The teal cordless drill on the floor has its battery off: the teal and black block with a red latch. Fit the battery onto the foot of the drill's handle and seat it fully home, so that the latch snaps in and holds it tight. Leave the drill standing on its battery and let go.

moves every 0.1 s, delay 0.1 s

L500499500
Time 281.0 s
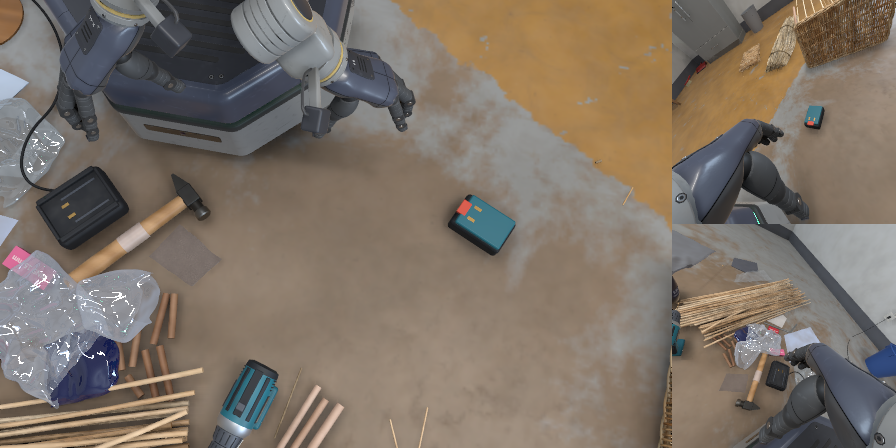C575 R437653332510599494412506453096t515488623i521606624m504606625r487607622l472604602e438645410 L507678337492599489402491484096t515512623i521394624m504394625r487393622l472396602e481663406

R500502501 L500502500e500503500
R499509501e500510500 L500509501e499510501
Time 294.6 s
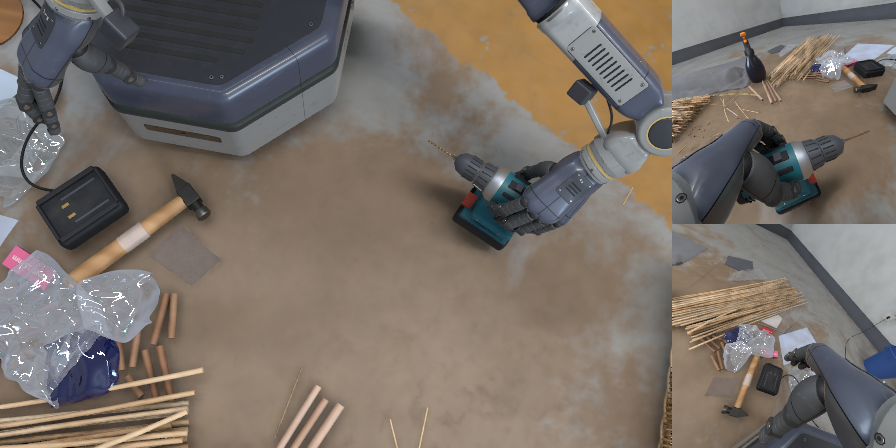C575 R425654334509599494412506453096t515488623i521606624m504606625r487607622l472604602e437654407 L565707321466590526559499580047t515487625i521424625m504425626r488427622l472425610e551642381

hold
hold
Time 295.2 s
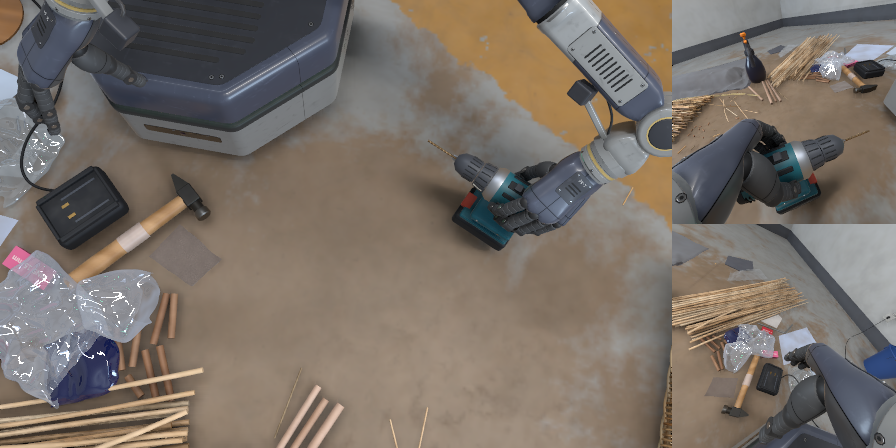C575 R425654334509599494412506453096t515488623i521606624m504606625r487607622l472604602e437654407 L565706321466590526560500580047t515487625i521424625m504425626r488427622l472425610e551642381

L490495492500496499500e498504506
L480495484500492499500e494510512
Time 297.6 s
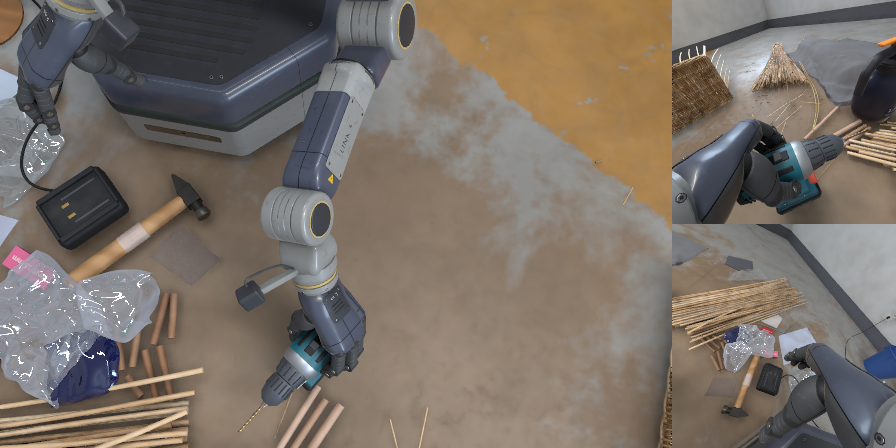C575 R425654334509599494412506453096t515488623i521606624m504606625r487607622l472604602e437654407 L484707257474591467420499560047t516487625i521424625m504426626r488427622l472426609e511666365

L463499471500484500500e480478445
L462501470499489500500r501505499l501503500e472477449
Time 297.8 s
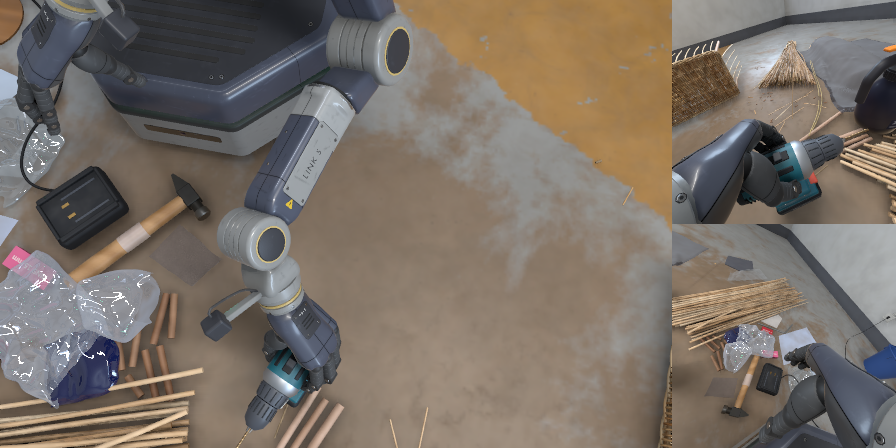C575 R425654334509599494412506453096t515488623i521606624m504606625r487607622l472604602e437654408 L476708251478591464414499551047t516487625i521424625m504426626r488428622l472426609e507661353

L465504474499493500500
L471506478500496500500
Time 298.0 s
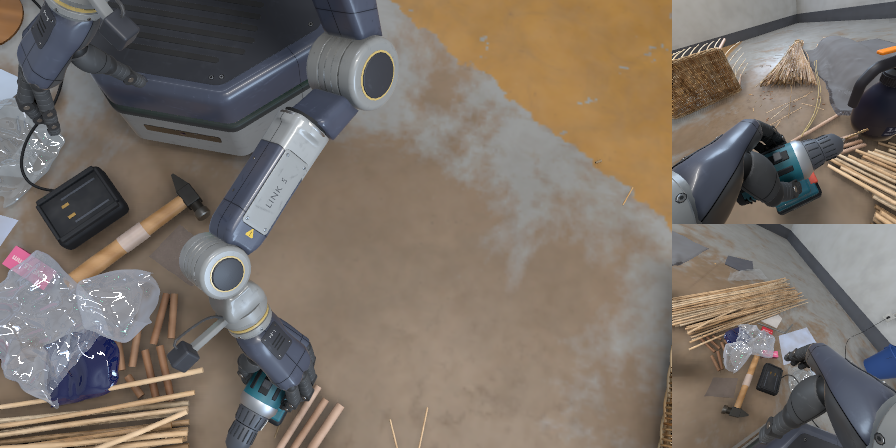C575 R424654334509599494412506453096t515488623i521606624m504606625r487607622l472604602e437654408 L468710245479590463412500547047t516487625i521424625m504426626r488428622l472427609e500656344

L479508484
L485509488500499500500
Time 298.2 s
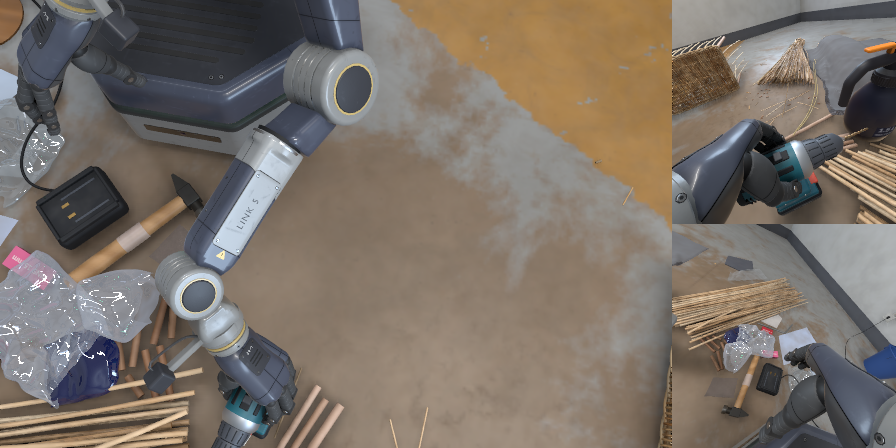C575 R424654334509599494412506453096t515488623i521606624m504606625r487607622l472604602e437654408 L464713242480591463411499547047t516487625i521424625m504426626r488428622l472427609e494653339

L493508494t501466491r500505499l501502500
L498505499
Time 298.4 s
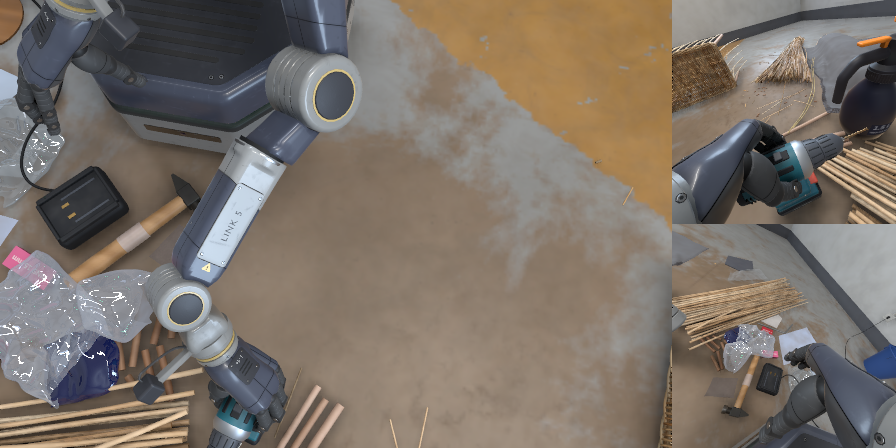C575 R424654334509599494412506453096t515488623i521606624m504606625r487607622l472604602e437654408 L463716241480591463411499546047t516487625i521424625m504426626r488428622l472426609e490651337

L501501501
hold
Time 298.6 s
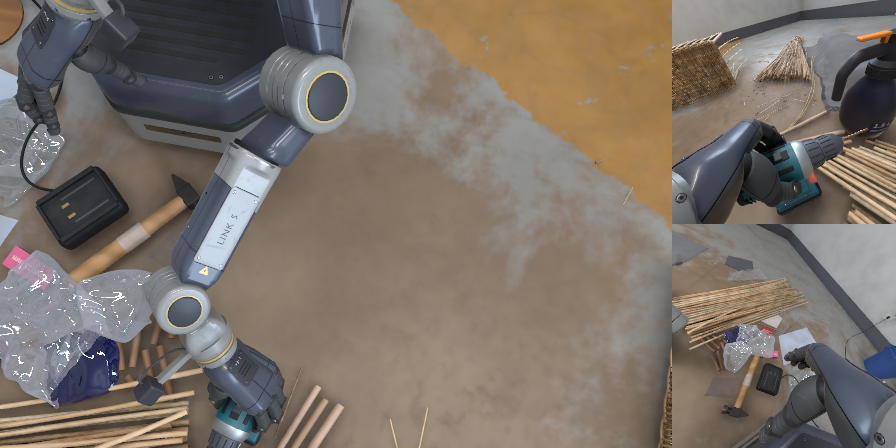C575 R425654334510599494412506453096t515488623i521606624m504606625r487607622l472604602e437654408 L463717241480590462411499546047t516487624i521424625m504426626r488428622l472426609e490651337

hold
L500500500t500474495i499514498m500507498r500504499l501501500
Lt500491499i500505499m500502499r500501500
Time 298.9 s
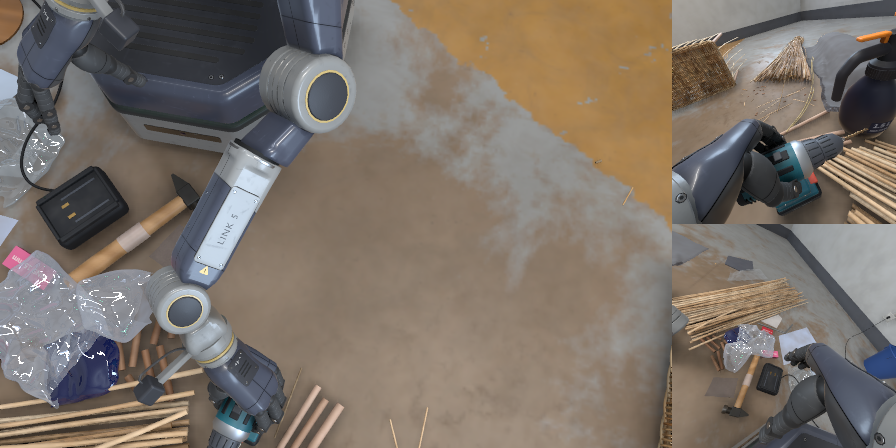C575 R425654334510599494412506453096t515488623i521606624m504606625r487607622l472604602e437654408 L463717240480590462411500546047t516487624i521424625m504426626r488428622l472426609e489651337

Lt500501500i500499500m500499500r500499500l500499500
Lt501501500i501497500m500497500r500497500l500497500
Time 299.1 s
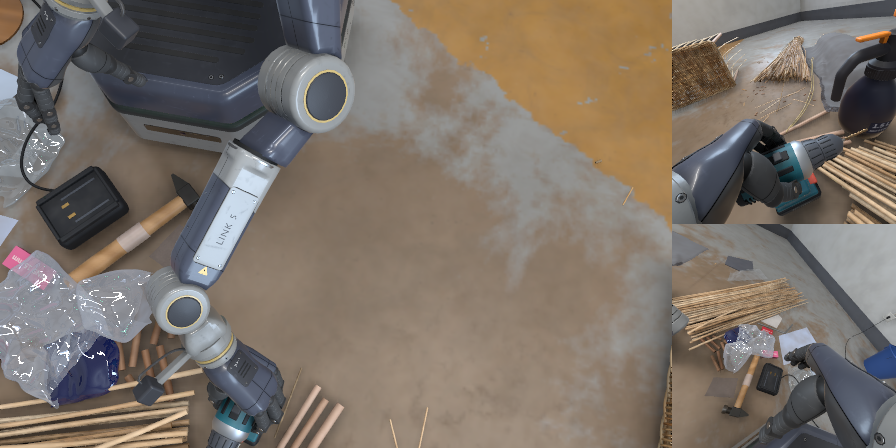C575 R425654334510599494412506453096t515488623i521606624m504606625r487607622l472604602e437654408 L462717240480590462411500546049t515489624i521424625m504426625r487428622l473427609e489651337

Lt501502500i500496500m500496500r500496500l500496500
Lt501503500i500495500m500495500r500495500l500495500
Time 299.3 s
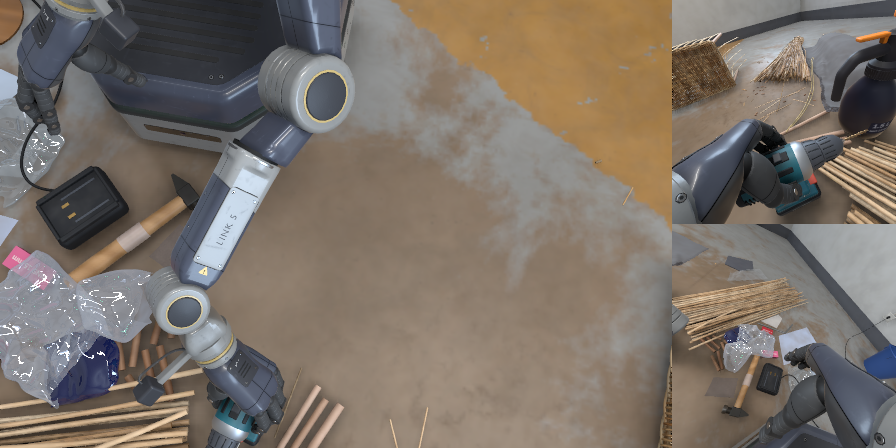C575 R425654334510599494412506453096t515488623i521606624m504606625r487607622l472604602e437654408 L462716240480590462411500546052t515491624i521422625m504424625r487426622l472425609e489651336

Lt500508499i500489500m500488500r500487500l500485500
Lt500511499i500486500m500485500r500482500l500483498
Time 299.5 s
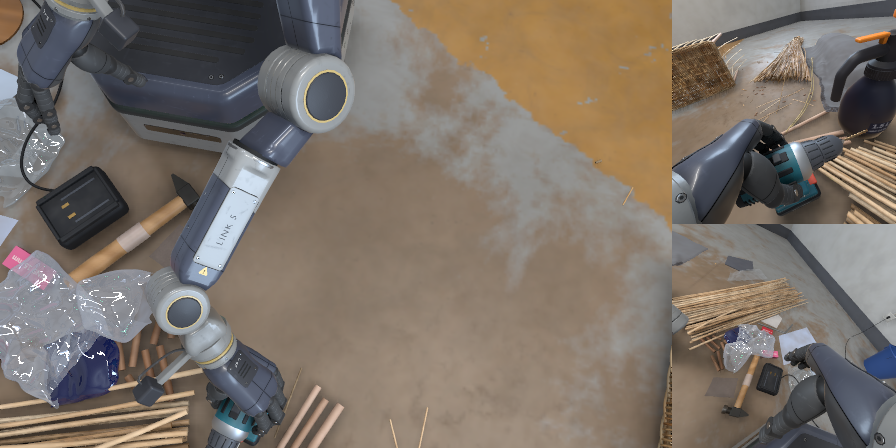C575 R424654334510599494412506453096t515488623i521606624m504606625r487607622l472604602e437654408 L463717240480590462411499546061t516494624i521417625m504418626r487420622l472417610e489651336

Lt499507500i500490500
hold
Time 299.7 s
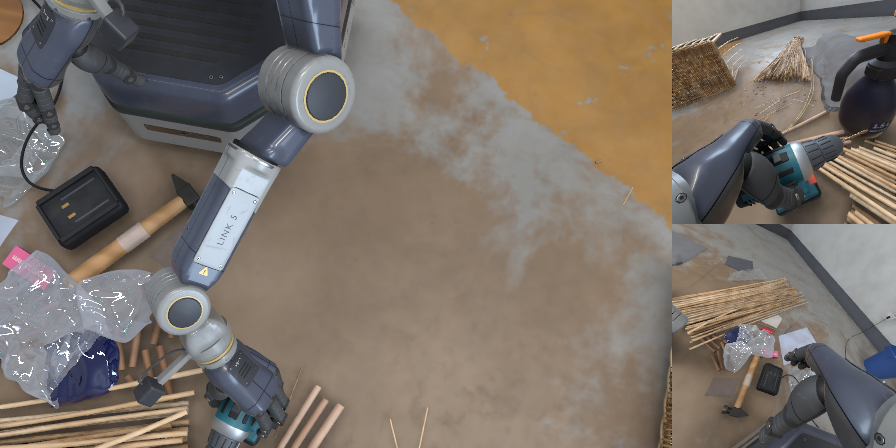C575 R425654334510599494412506453096t515488623i521606624m504606625r487607622l472604602e437654408 L463717240480590462411499546075t516500624i521409625m504410626r487410622l472408608e489651336

Lt500499501
Lt500499500
